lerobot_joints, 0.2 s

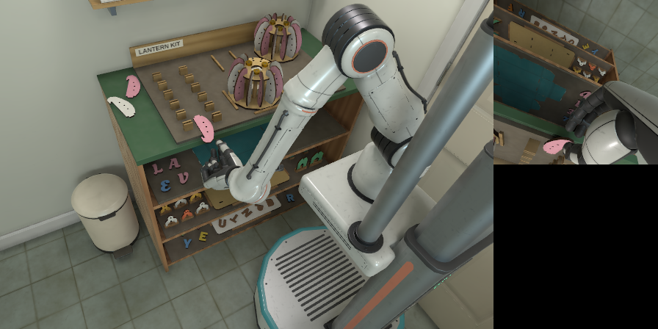R joints -74 32 130 -106 61 -29, 421 333 888, 99 -16 2, 4 15 -99, 18, tips 21 47 176, 34 86 178, 9 86 178, -14 57 93, -30 55 84. Torso joints 530. Base. Camera -261 678 1699, 54 -37 -75, -49 -87 7
{"j1.pos": -74.2, "j2.pos": 31.7, "j3.pos": 129.8, "j4.pos": -106.0, "j5.pos": 61.2, "j6.pos": -28.7, "grip.pos": 13, "thumb_x.pos": 21.4, "thumb_y.pos": 46.7, "thumb_z.pos": 176.2, "index_x.pos": 33.7, "index_y.pos": 85.9, "index_z.pos": 177.8, "middle_x.pos": 9.5, "middle_y.pos": 85.9, "middle_z.pos": 177.9, "ring_x.pos": -13.7, "ring_y.pos": 56.9, "ring_z.pos": 93.3, "little_x.pos": -30.1, "little_y.pos": 55.2, "little_z.pos": 84.3, "t1.pos": 530.2, "forward.pos": 0.0, "left.pos": 0.0, "turn_left.pos": 0.0}

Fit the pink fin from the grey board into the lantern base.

{"j1.pos": -72.8, "j2.pos": 32.9, "j3.pos": 130.5, "j4.pos": -109.1, "j5.pos": 58.4, "j6.pos": -33.6, "grip.pos": 13, "thumb_x.pos": 21.6, "thumb_y.pos": 47.3, "thumb_z.pos": 176.2, "index_x.pos": 33.6, "index_y.pos": 85.9, "index_z.pos": 177.8, "middle_x.pos": 9.4, "middle_y.pos": 86.0, "middle_z.pos": 177.9, "ring_x.pos": -13.9, "ring_y.pos": 57.0, "ring_z.pos": 93.1, "little_x.pos": -30.6, "little_y.pos": 55.6, "little_z.pos": 84.3, "t1.pos": 530.2, "forward.pos": 0.0, "left.pos": 0.0, "turn_left.pos": 0.0}
